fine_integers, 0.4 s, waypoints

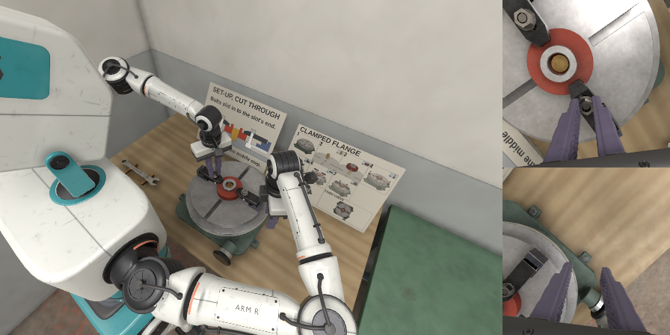R 381 -300 216, 0 0 -100, -77 -64 0, 41. L 424 -17 171, 0 0 -100, -94 35 0, 18. Base. Camera 59 -430 862, 53 36 -77, 61 -79 6
38053,-30039,21624,-28449,13248,-37,4067,42370,-1741,17077,-17948,25774,36,1808,0,0,0

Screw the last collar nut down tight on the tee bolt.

38060,-30006,21684,-28449,13248,-40,4067,42378,-1772,17081,-8986,30084,43,6,15,2,2
